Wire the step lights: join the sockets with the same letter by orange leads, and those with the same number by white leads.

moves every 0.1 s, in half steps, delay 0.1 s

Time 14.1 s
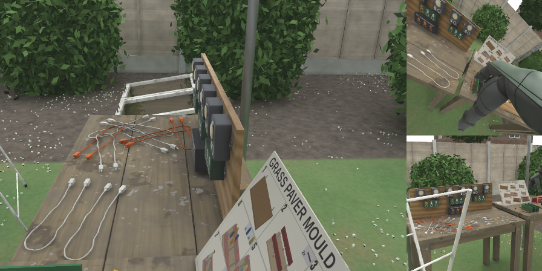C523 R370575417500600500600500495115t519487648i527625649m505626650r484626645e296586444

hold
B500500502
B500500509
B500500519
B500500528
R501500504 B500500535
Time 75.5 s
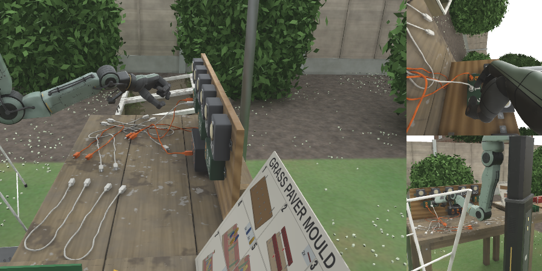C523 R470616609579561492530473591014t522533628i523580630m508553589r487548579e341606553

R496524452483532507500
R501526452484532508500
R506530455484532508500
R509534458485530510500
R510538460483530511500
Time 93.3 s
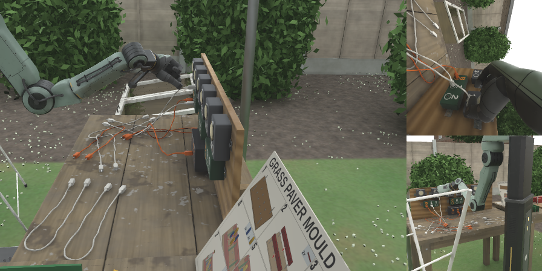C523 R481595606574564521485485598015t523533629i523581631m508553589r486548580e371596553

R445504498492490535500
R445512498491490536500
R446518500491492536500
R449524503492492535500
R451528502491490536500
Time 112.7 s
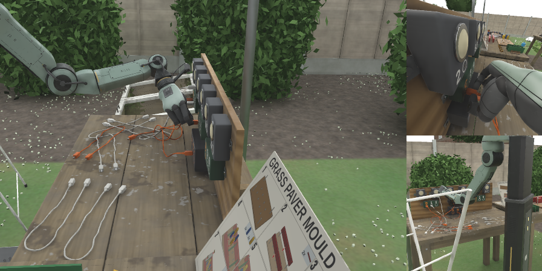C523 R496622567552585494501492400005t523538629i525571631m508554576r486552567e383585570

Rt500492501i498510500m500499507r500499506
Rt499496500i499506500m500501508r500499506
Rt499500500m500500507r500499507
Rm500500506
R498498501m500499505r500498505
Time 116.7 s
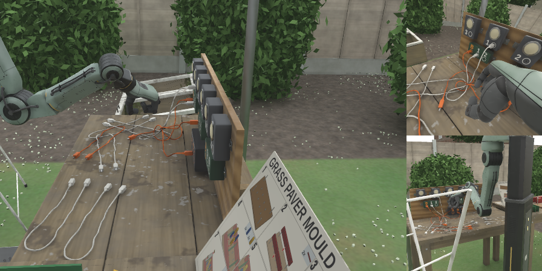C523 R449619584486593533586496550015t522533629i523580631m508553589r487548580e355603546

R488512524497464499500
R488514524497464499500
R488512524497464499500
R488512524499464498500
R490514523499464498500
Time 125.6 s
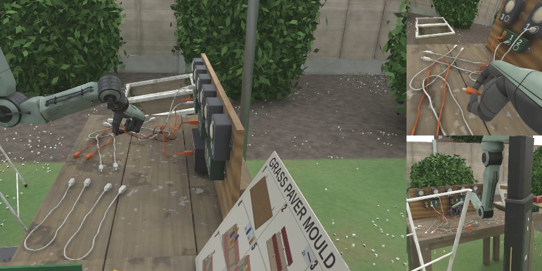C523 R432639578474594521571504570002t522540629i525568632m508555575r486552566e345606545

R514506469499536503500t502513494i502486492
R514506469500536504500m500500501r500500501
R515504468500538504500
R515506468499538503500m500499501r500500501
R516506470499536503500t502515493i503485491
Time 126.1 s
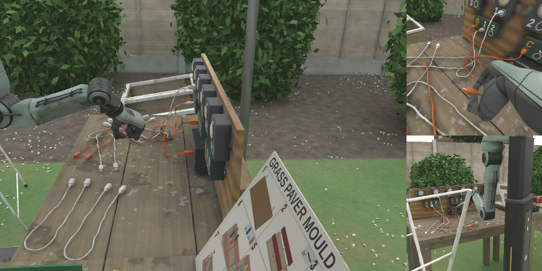C523 R437640570479593529591508541002t522540629i524568632m508555574r486552566e339607544

R517506472501536504500m500500501
R517508472501536504500t502514494i503486492
R519508471499538503500
R519506471499538503500
R518506474501536502500t502515493i502485491
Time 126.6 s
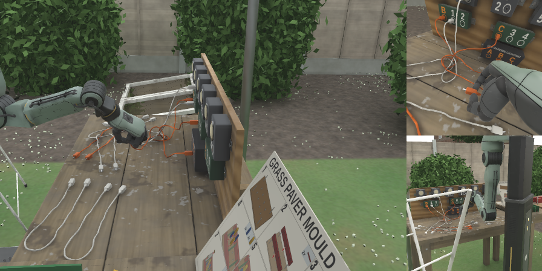C523 R442642563486592536599511510002t522540629i525568632m508554575r486552567e336607544

R520506475501536502500t502514493
R520506475501538504500t502514494i503486492
R520508475503538503500
R521508477503536501500t503515493i503485491
R521506477501536502500
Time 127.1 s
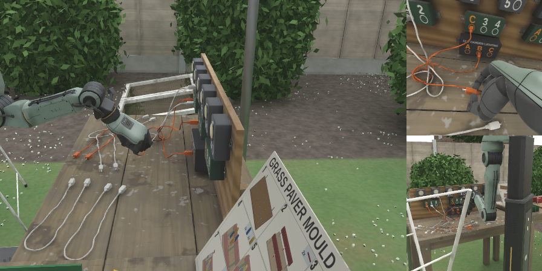C523 R448643556497591541596514475002t523540629i526568632m508554576r486552567e335607544

R523506478501538502500t502513494i500486492
R524508480503538501500
R524506480503536501500t502516492i499484490
R524506480503536501500t503519490i502482488
R526506483503538501500t503521489i504480487
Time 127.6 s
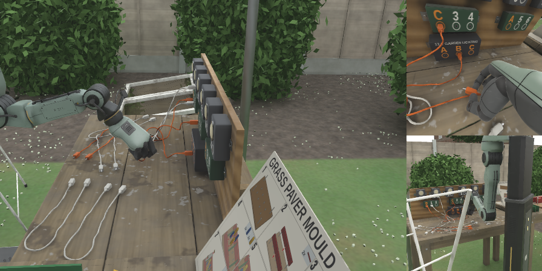C523 R455646549512590542579517441002t523540629i524568632m508554576r486552567e338607545

R526504485503538501500t503524486i505478485
R526506485503538501500t503526485i506476483
R528506485503536501500t503527484i506475482
R529504486503536501500
R530504488504538499500
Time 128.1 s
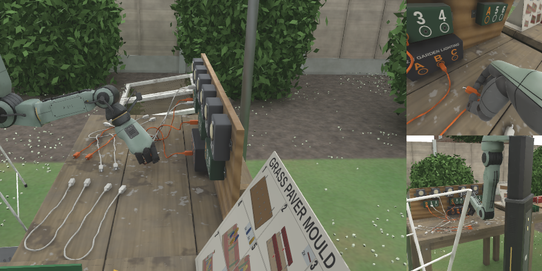C523 R462647545524589539556520420002t524540629i524568632m508554576r486552567e343606546

R529504491504538499500
R529504491502536499500
R531502492502536499500
R532502494504538499500
R533504496504538499500
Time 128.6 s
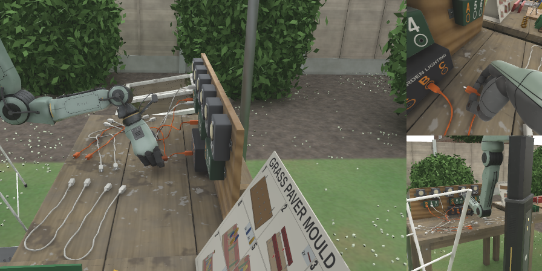C523 R472648541538587530521523405002t524541629i524568632m508554576r486552567e356603548

R536504499502536499500
R540502499502532499500
R543500500502520499500
R541500501500508500500
R526500500
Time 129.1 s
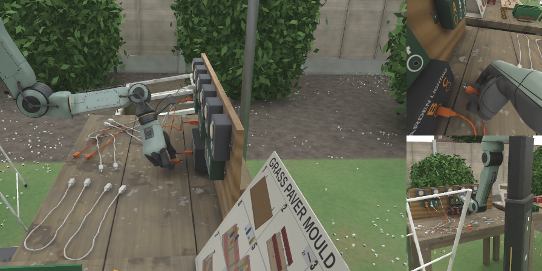C523 R482649540546586521496525403002t524541629i524568632m508554576r486552567e368598550

Rt501524485i505477484
R498498501i505477485
R498498501t501520489i504481488m500500499r500500499
Rt501516492i503484491m500501498
Rt500513493i502487492m500500499
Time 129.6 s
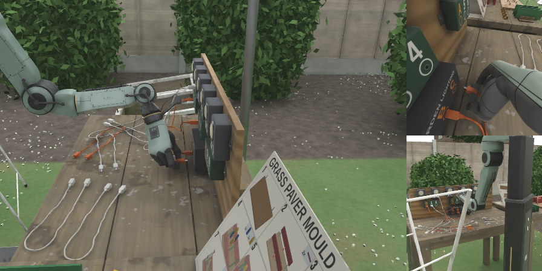C523 R486649541546586520495525403002t524540629i525568632m508554575r486552566e371596551

hold
Rm500499501r500500501
hold
hold
hold
R509496501500492515500
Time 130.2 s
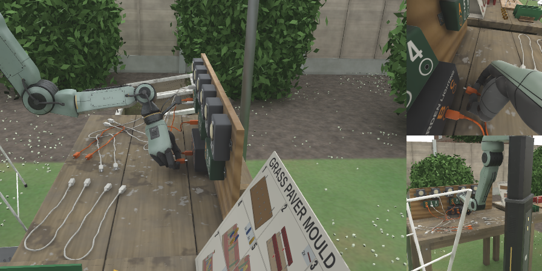C523 R486649541546586520495525403002t523540629i524568632m508554575r486552567e371596551

R518492502498484529500
R524490501498480533500t501515493i503486492m500500501
R522494502497482531500
R518496502498490518500t501516492i503484491
R511498500i503485491
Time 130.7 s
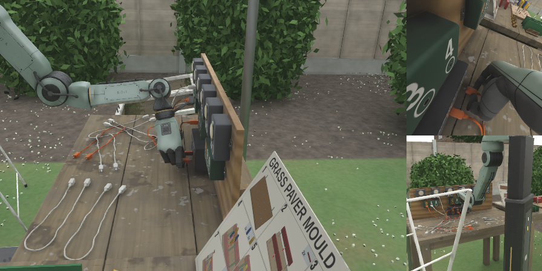C523 R490648541521595523503523403002t523540629i525568632m508554576r486552567e387585551

R506498500t501514493i501487492m500500499
R509498501t502515492i498486491
R509500501t504513493i499487492
R509500501i503487493
R509498501t504516492i503484491m500500501
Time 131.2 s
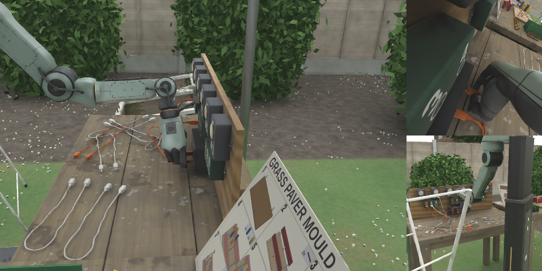C523 R491648541520595523503523403001t521541628i526569632m508554575r486552567e389584551

Rt505518491i502482489
Rt505520490i502479487
Rt506523488i502477485
Rt507525486i506476483
Rt507526485i506475482
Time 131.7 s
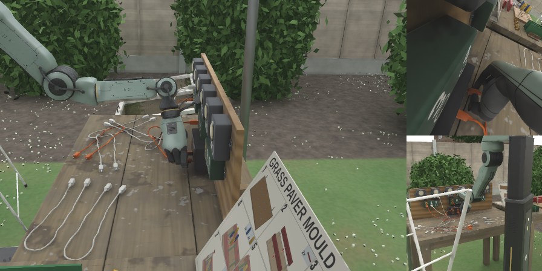C523 R492648541520595523503523403001t521541628i524569632m508554576r486552567e389583551

hold
hold
hold
hold
R498498501
R491498499
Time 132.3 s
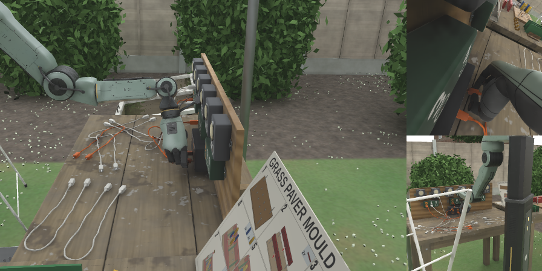C523 R492648541520595523503523403001t521541628i524569632m508554576r486552567e389584551

R482498498t507524486i506476483
R478496498t506521490i504480487m500501498r500500499
R484498498t506517492i504483490m500501497r500501498
Rt505513494i503487492m500501498r500500499
Rt505513494
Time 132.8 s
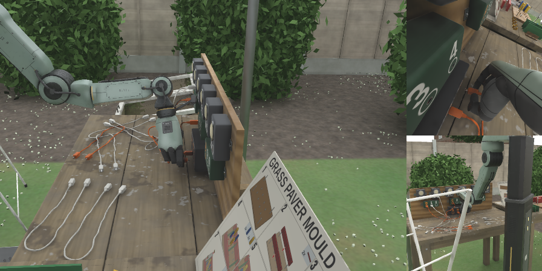C523 R488647541521595523503523403002t522541629i524569632m508555574r486553566e385587551

Rm500499501r500500501
hold
hold
hold
hold
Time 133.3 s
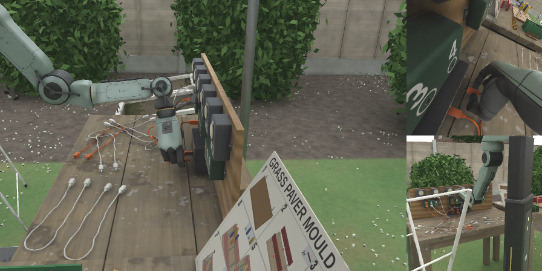C523 R488647541520595523503523403001t523541629i527568632m508554574r486553566e385587551

hold
R503502503500502494500
R509502505502506488500
R509502505501508487500
R510500503500506489500
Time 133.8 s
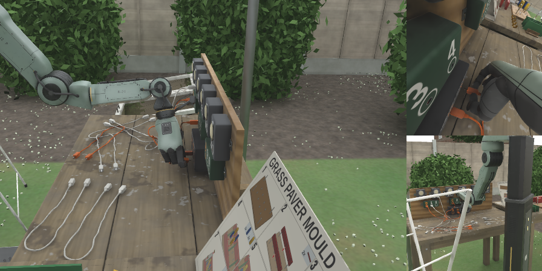C523 R489647541526594523501524403001t523541629i527568632m508554574r486553566e384588551

R509500501500504494500
R509500501
R509500501
R509500501
R509498501
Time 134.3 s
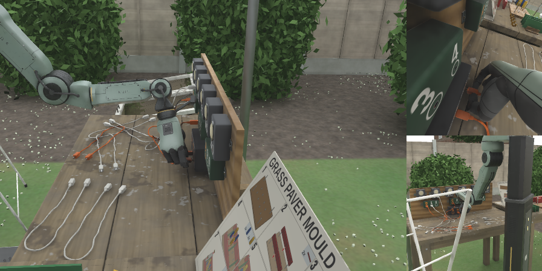C523 R492648542530593522500523403001t523541628i527568632m508554574r486553566e385587551

R509498501t504516493i501484491m500500501r500499501
R509500501t505518491i502482489
Rt506521489i503480487
Rt506523488i505478486
Rt507525486i506476484
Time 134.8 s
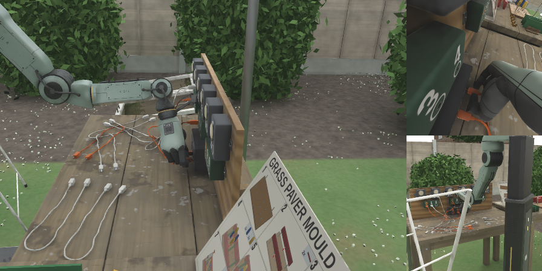C523 R492647542531593522500523403001t522541628i524568632m508554575r486552567e385587551

Rt507526485i506475483
R507502502501498497500
hold
R510500503
R512500502500498500500
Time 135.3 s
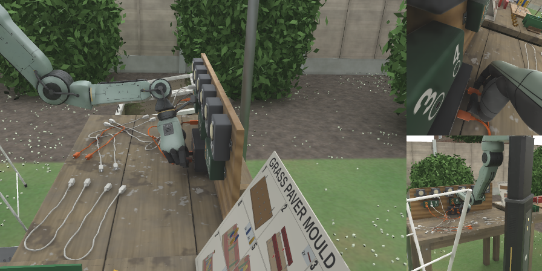C523 R493648542532592523501524403001t522541628i524568632m508554575r486552567e385587551

R513500501
R514500503
hold
hold
hold
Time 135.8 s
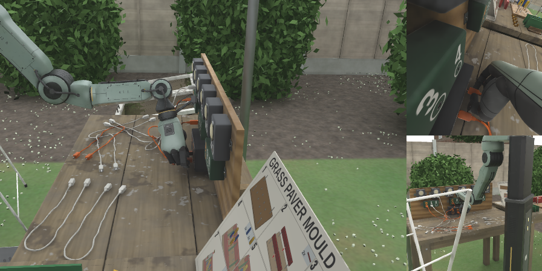C523 R493648542532592523501524403001t522541628i524568632m508554575r486552567e385587551

R514498503
R514498503501498502500
hold
R517498504
hold
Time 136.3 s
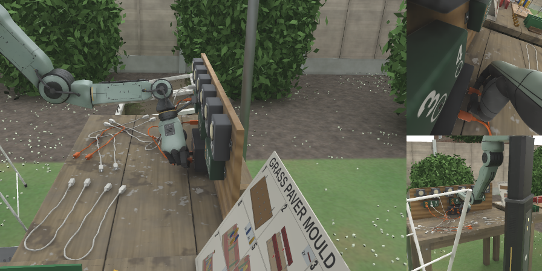C523 R493648542531592523501524403001t522541628i524568632m508554575r486552567e386586551

R517496504t504525485i506475482
hold
hold
hold
hold
